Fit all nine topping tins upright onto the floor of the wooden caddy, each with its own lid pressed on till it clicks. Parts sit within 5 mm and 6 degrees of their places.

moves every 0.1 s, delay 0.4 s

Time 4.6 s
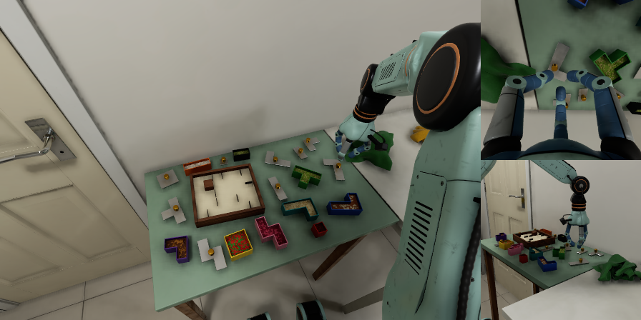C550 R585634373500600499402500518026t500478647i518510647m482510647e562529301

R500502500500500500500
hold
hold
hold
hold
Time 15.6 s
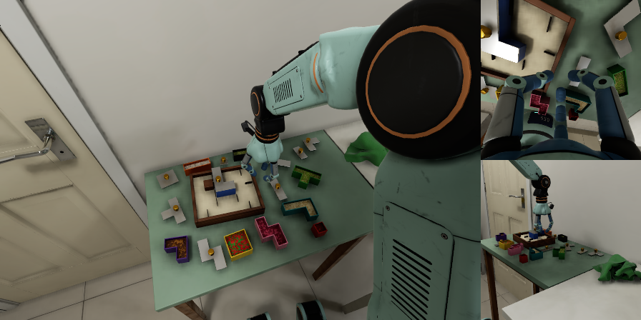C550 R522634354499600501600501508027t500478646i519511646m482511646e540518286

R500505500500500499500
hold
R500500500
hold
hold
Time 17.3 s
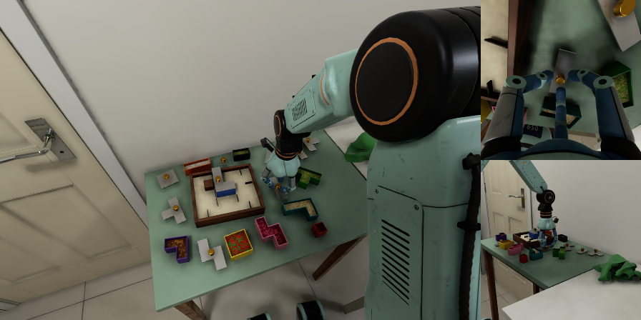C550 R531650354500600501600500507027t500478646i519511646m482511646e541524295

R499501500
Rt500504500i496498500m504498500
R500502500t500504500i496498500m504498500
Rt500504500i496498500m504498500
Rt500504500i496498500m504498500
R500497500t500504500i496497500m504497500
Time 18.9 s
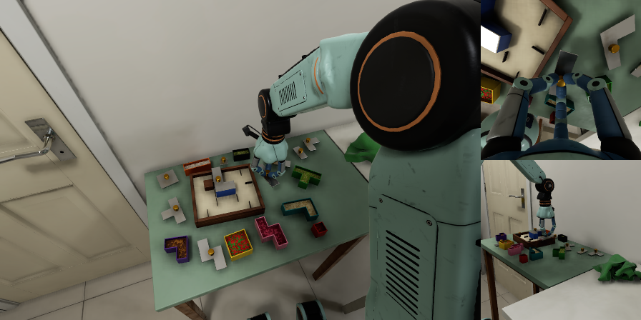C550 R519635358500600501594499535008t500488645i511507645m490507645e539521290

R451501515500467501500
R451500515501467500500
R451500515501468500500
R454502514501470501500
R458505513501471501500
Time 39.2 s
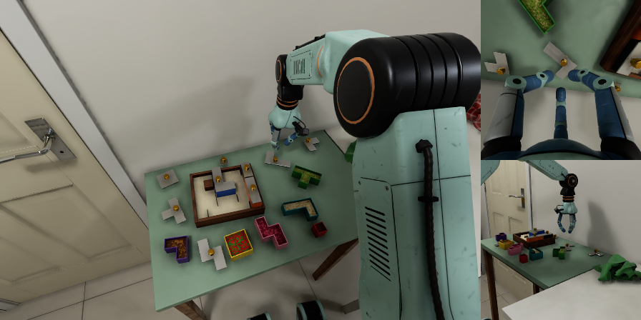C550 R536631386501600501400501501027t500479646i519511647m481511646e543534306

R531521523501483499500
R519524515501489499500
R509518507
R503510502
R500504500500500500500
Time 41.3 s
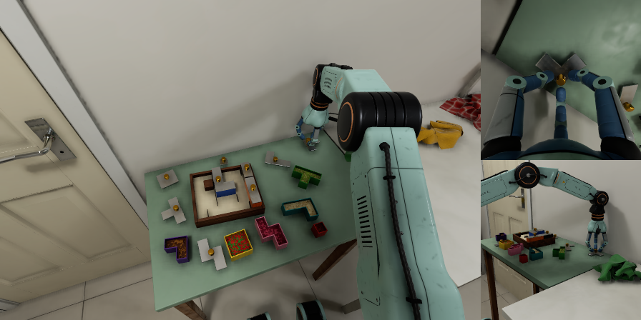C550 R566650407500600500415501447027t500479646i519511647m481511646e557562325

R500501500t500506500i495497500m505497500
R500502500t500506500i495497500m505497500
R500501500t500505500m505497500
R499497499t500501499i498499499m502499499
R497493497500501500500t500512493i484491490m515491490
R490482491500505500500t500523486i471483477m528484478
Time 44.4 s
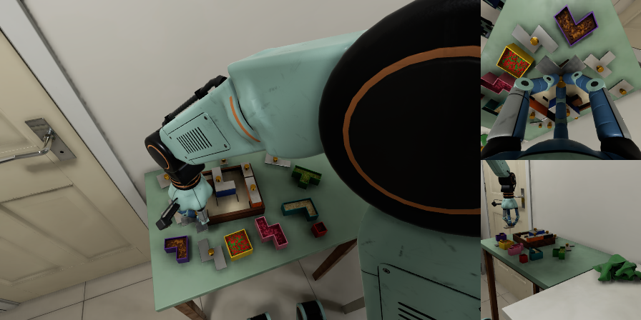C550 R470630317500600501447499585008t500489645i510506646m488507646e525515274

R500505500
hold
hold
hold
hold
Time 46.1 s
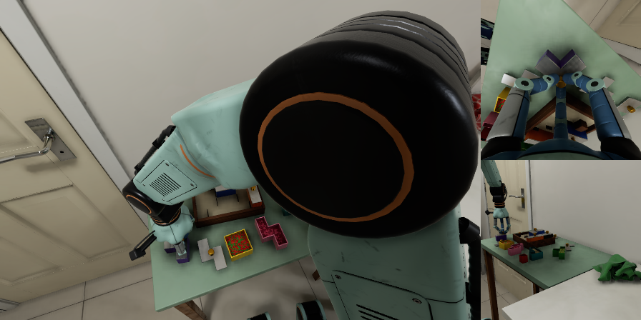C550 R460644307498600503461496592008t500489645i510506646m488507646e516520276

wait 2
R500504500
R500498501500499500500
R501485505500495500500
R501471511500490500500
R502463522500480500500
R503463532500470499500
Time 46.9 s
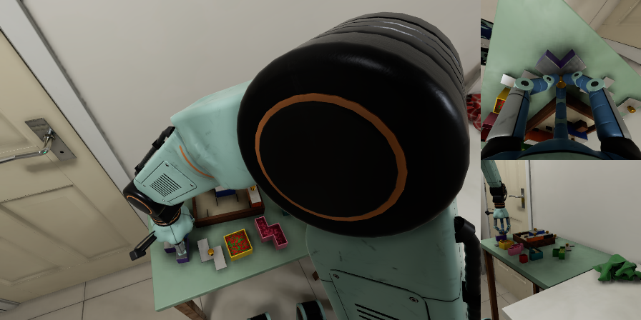C550 R460644308497600503461496592008t500489645i510506646m488507646e516520276

R504467539500464499500
R504473542499462499500
R504484542500461499500
R503494542500460500500
R504499542500460500500
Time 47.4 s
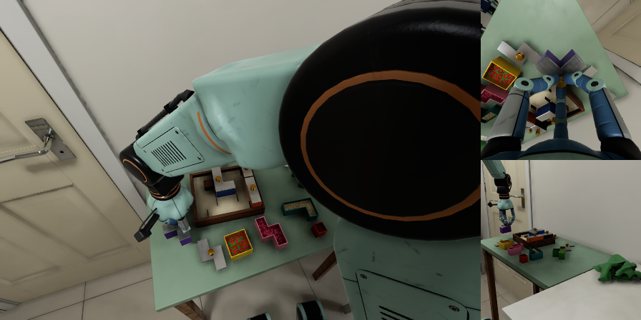C550 R461630317497600503435496576008t500489645i510506646m488507646e522517275

R504500542501461500500
R504500541501462501500
R503500538500464501500
R503501530501472500500
R502503520501481500500
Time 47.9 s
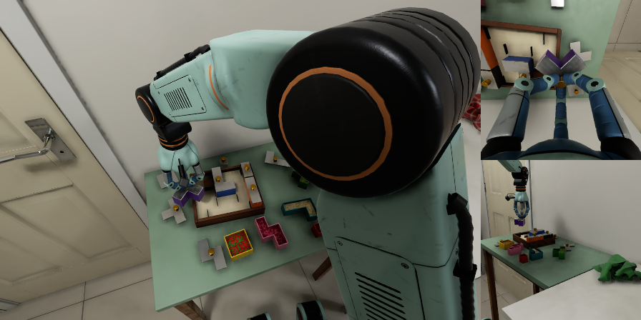C550 R464622340497600499401497513008t500489645i510506646m488507646e520522283

R501503510501490500500
R500503503
R500502500
hold
hold
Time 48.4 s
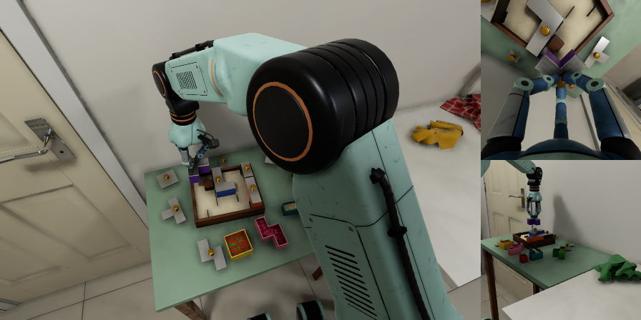C550 R466622357497600498410497457008t500489645i510506646m488507646e517531294

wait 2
R500501500
R500503500500500499500
R500509500
R500514500
R500516500
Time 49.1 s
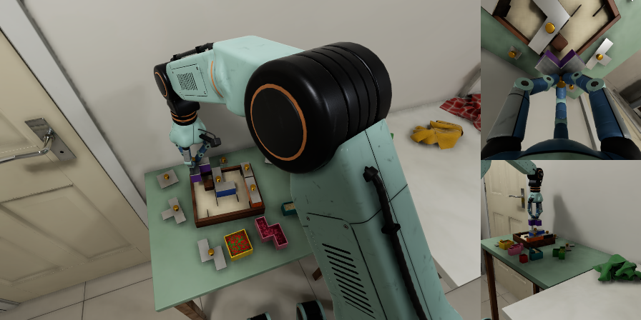C550 R466623358498600498411497454008t500489645i510506646m488507646e517531294

R500516500
R500516500
R500515500
R500512500
R500510500
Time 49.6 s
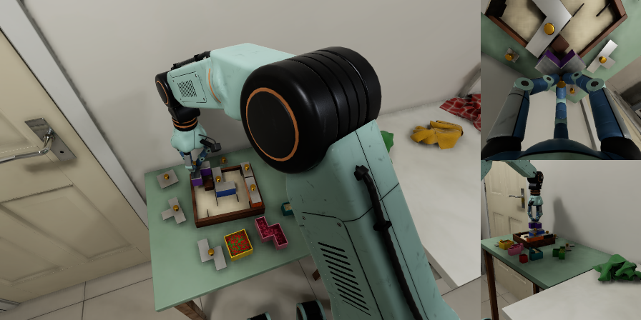C550 R466629358498600498411498454008t500489645i510506646m488507646e516533296

R500508500
R500506500
R500503500
hold
hold
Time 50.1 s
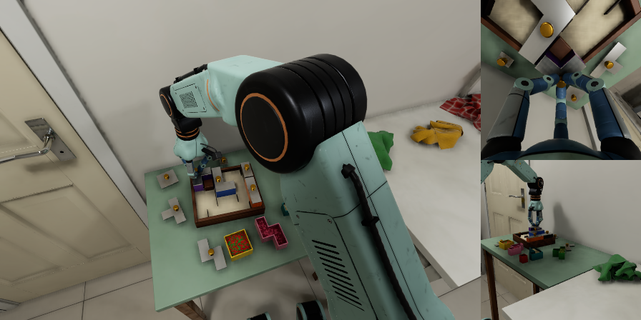C550 R466636358498600498411498454008t500489645i510506646m488507646e515536298

Rt500515492i480489487m520488487
Rt500500501i499500500m501500500
R500500500t500498500i502501500m498501500
R500500500t500496500i503502500m497502500
R500497500t500493499i506503499m495503499
R499492500t500492500i507504500m494503500
R496487500500498500500i505503500m496502500
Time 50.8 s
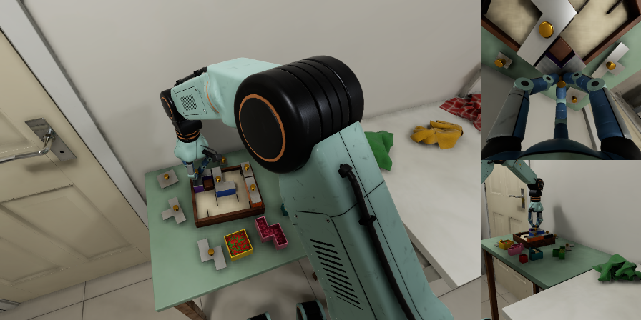C550 R466638359498600499411498454011t500487646i511507647m487508647e514536298

R490486502500494500500t500498501
R476491505501486500500
R462497508501478500500
R453505509501472499500
R452512509501471500500
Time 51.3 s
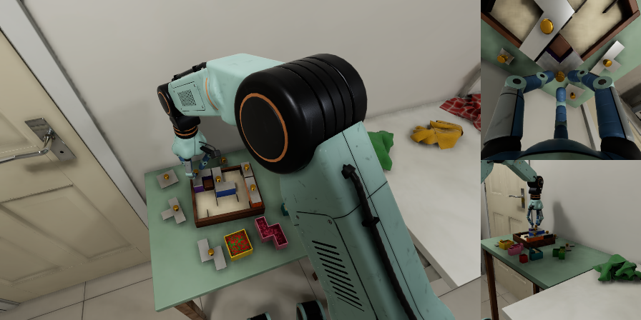C550 R465634359498600498412498452027t500479646i518511646m481511646e514535297

R461520507501476500500
R475524505501484500500
R487519503501492501500
R495511501
R499505500
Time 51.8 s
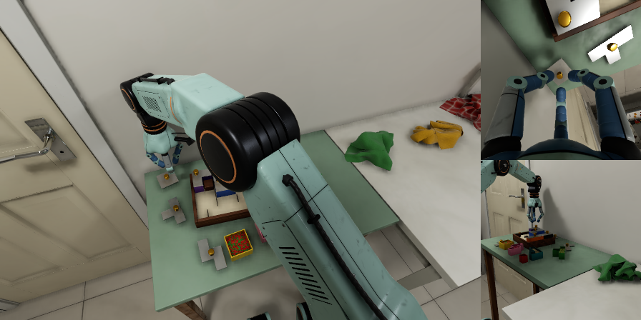C550 R443635363500600499442499419027t500479647i519511646m481511646e502549301

hold
hold
hold
hold
R500505500
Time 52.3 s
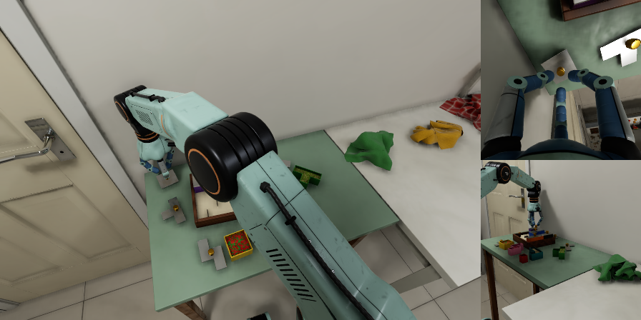C550 R438643364500600500451500413027t500479647i519511646m481511646e497559303

R500511501
R501514501
R501514500
R500512499
R499508500
R500504500
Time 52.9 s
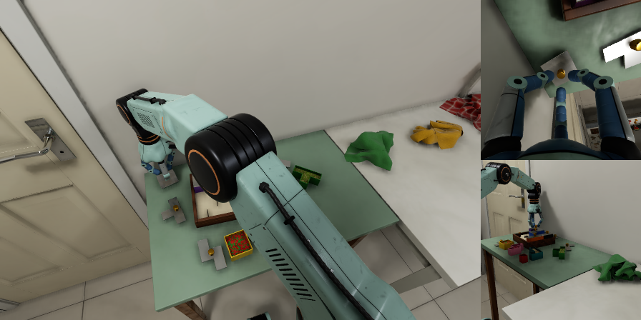C550 R438646364500600500451500413027t500479647i519511646m481511646e496559303

hold
hold
hold
Rt500505500i497498500m503498500
R501501500
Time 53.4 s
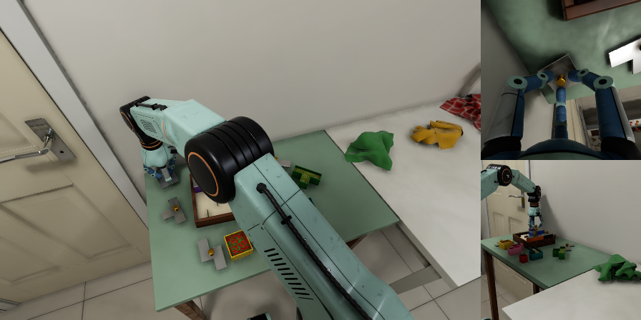C550 R438650364500600500451500413027t500479647i519511646m481511646e496561304

Rt500505500i497498500m503498500
R500502500t500505500i496498500m503498500
Rt500505500i496498500m503498500
Rt500505500i496498500m503498500
R500497500t500505500i496498500m504498500
R500492499t500501500i499499500m501500500
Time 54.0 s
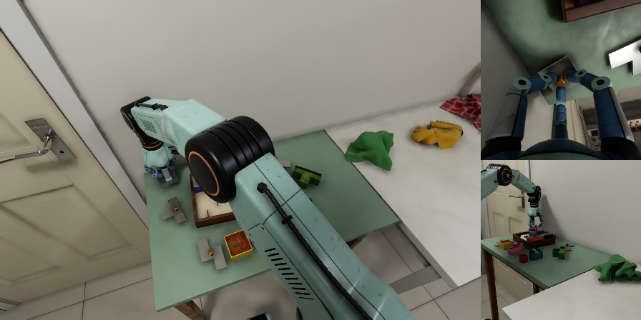C550 R438650364500600500451500413019t500484647i516509646m484509646e496561304

R502482497t500512493i486491491m515491491
R507473493t500522485i473483478m528483479
R518468484500501500500t500529478i465480467m535479468
R528469474500503500500t500527480i466481469m534480469
R537477465500504500500i466481470m534480470
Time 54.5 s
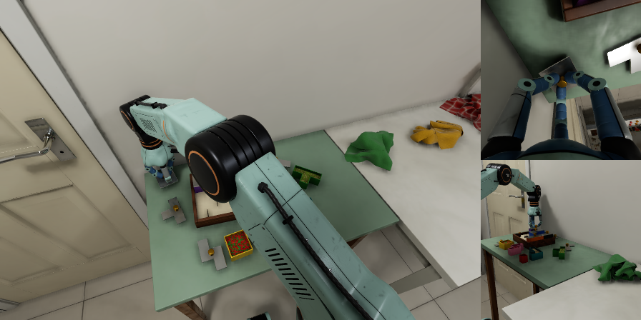C550 R439648364499600500451500413013t500488647i513508647m486509647e496560304

R543487459499503499500
R545495457499503499500t500526482
R545499458499504499500
R545500458499504499500
R546500457499504499500
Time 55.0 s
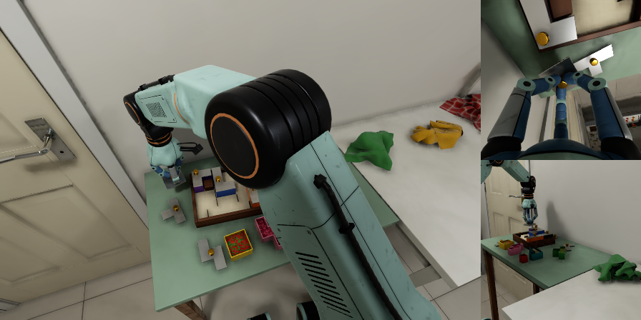C550 R452634351499600501447500415008t500491645i511507645m488507645e507539295

R546500458499504499500
R545500458499504499500
R543501459500503500500
R540504463500503500500
R530510472499503499500
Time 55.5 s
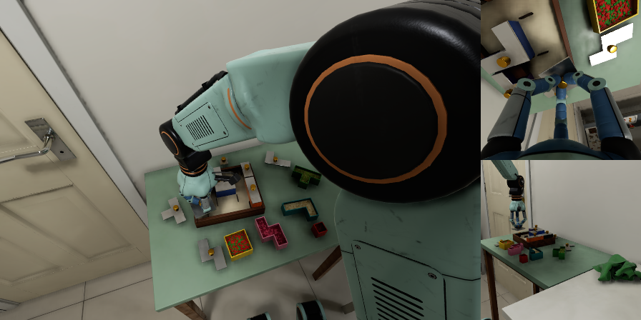C550 R477633327499600501441500419008t500491645i511507645m488507645e524519280

R519515483
R509514492
R503510497
hold
hold
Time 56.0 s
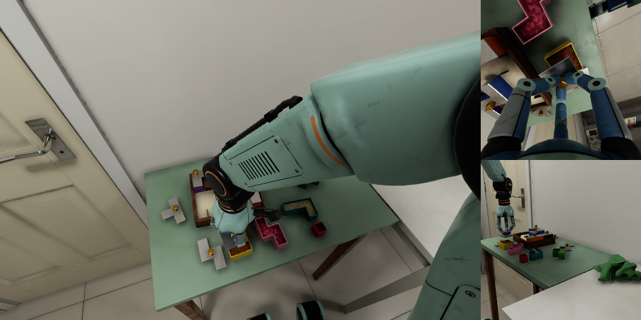C550 R496637308499600501437500423008t500491645i511507645m488507645e538510266

hold
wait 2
R502502501500502502500
R503504502499504503500t500525482i466482470m534481469
R503505502
R501505501
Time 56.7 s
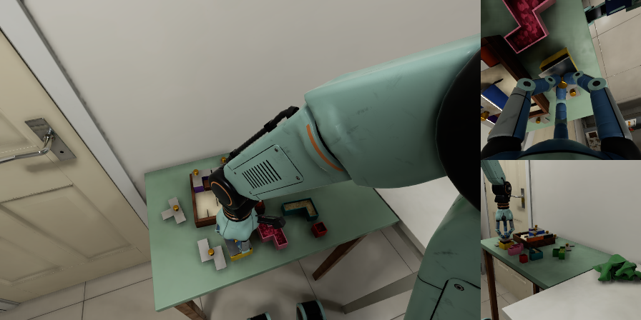C550 R498640307500600500437500423008t500491645i511507645m488507645e537510267

R499506500
R499506500
R500506500
R500506500
R500506500
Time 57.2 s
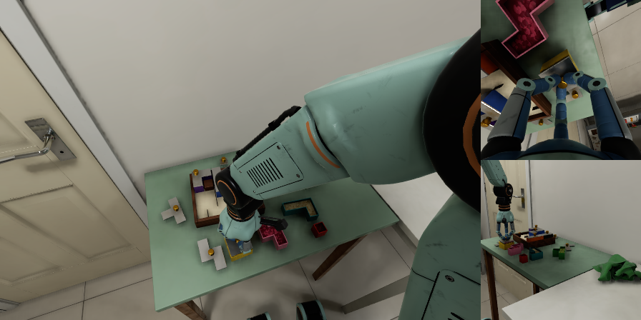C550 R499643307497600500434498425008t500491645i511507645m488508645e537511269

R500508500
hold
R500507500500500500500t500526481i467480471m533480471
hold
hold
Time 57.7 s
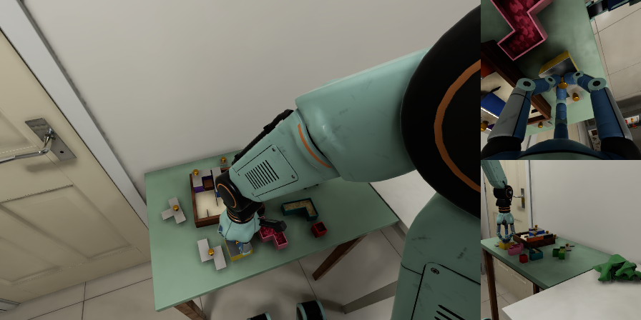C550 R499645308497600500434498425008t500492645i511507645m488508645e535512271

R500503500
R500498500
R500487502
R499474506
R498466518500502500500
R497465532500503500500
R496467548500503500500
R494471558500504500500
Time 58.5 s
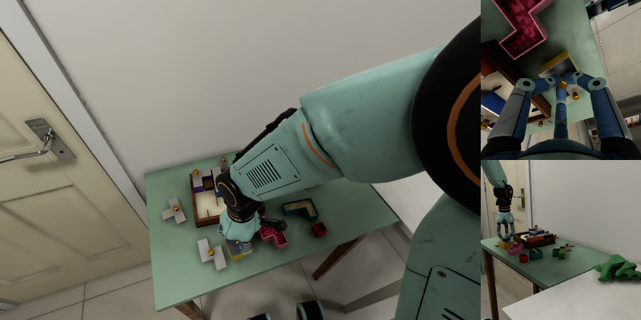C550 R499642308497600500434498425008t500491645i512506645m488507645e537511269

R494482562500505500500
R494491562500505500500
R495497560501505500500
R495500556501504500500
R496502541501503500500
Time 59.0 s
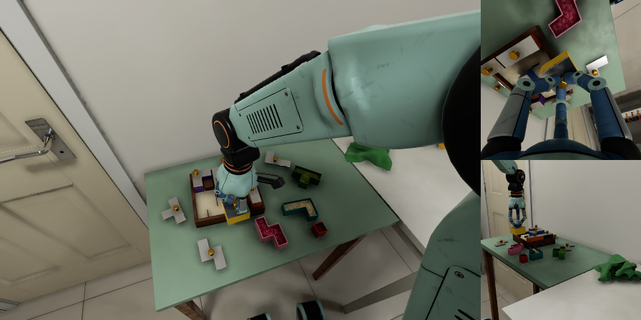C550 R497624328496600500430497428008t500491645i512506645m488507645e539511270

R497503527501502500500
R499503513
R500503504
R500502500
hold
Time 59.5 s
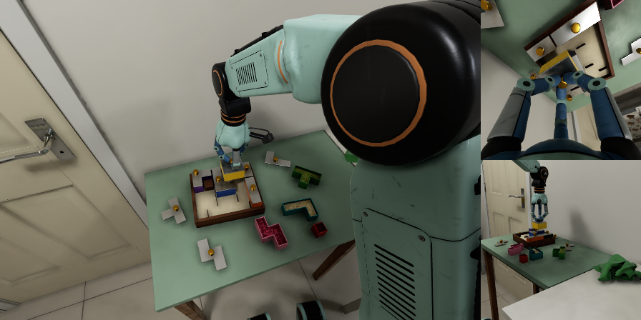C550 R495622358497600499425497434008t500491645i512506645m488507645e532521288

hold
hold
hold
R499501500500501499500
R499504500499502499500
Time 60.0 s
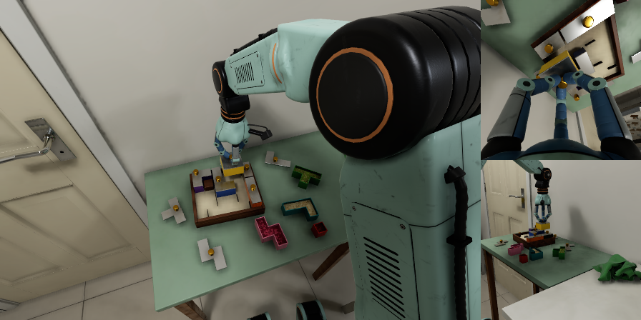C550 R495624361497600500424497435008t500491645i512506645m488507645e531523291

R499509500
R500514500
R501516500
R501516500
R500516500
R500516500
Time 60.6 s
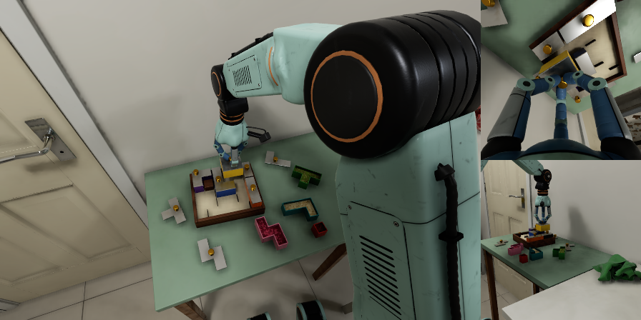C550 R494626361497600499423498436008t500491645i512506645m488507645e530524292

R500513500
R500510500
R500507500
R500506500
hold
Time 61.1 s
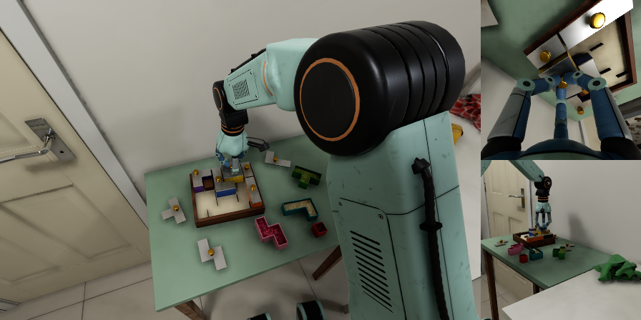C550 R494635361497600499423498436008t500491645i512506645m488507645e529527295

hold
Rt500514492i481490488m519489488
Rt500501500i499500500m501500500
R500501500t500498500i502501500m498501500
R500500500t500496500i503502500m497502500
R500497500t500491500i505503500m495503500
R501493500t500489501i506504501m494503501
R504486501500499500500t500493501i504502501m496502501
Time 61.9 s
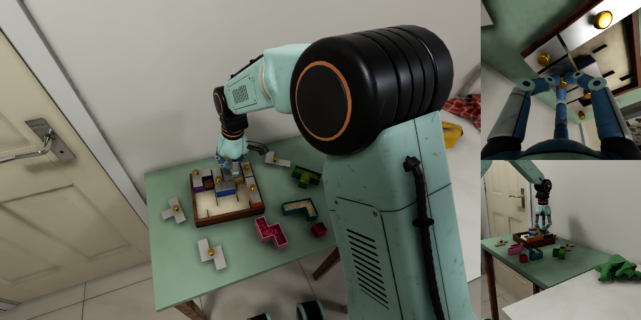C550 R494638362497600500423498436009t500491645i512507645m488508645e528528296

R509483505500496500500t500497501i501501501m499500501
R521488513500489499500
R534495520501483499500
R545499526501478499500
R551501529501475499500
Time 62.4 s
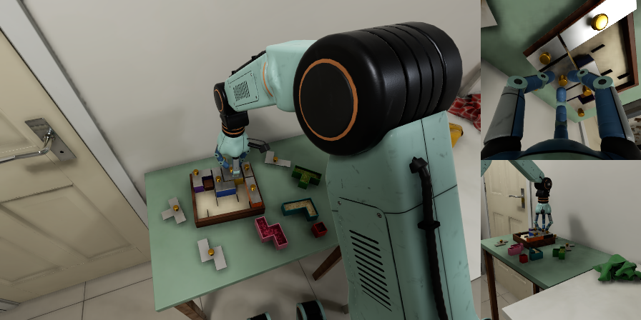C550 R495635362497600500424498436027t500479646i519511646m481512646e529527295

R551507529501475499500
R547513528501477499500
R537520522501482499500
R524524514501488499500
R512519506501494499500
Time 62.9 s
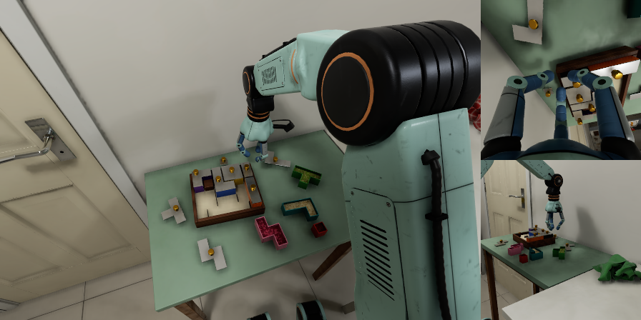C550 R515632373499600500449499414026t500479647i518511647m482511647e536528299

R504511502
R500505500
R499501500500500500500
R500500500
hold
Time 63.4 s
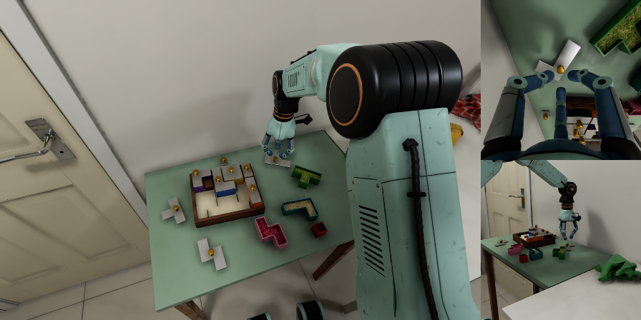C550 R532641383500600500476500403026t500479647i518511647m482511647e541536307

R500500500
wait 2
R500505500
R500510500
R500513500
R500514500
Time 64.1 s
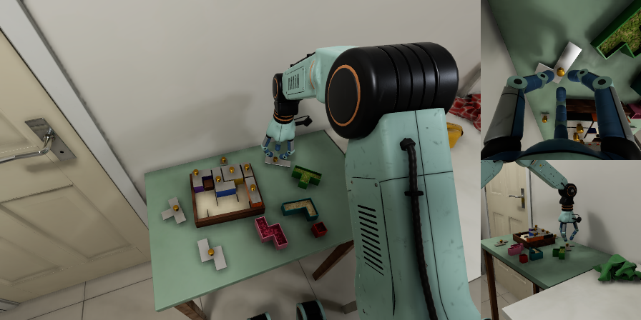C550 R532643383500600501476501403026t500479647i518511647m482511647e541536308

R500512500
R500508500
R500504500
hold
hold
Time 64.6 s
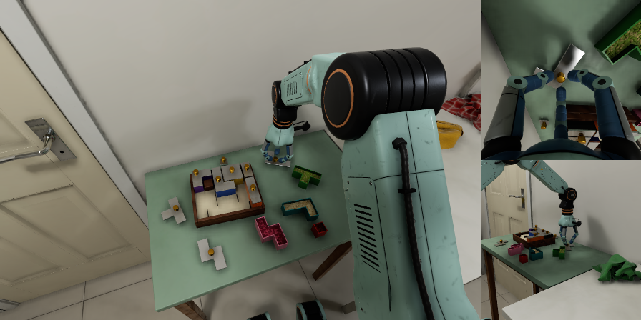C550 R532648383500600500476500403026t500479647i518511647m482511647e541538310

hold
Rt500505500i495497500m505497500
R499501499
R499502500t500505500m505497500
R500502500t500505500i495497500m505497500
Rt500505500i495497500m505497500
Rt500501500i495497500m505497500
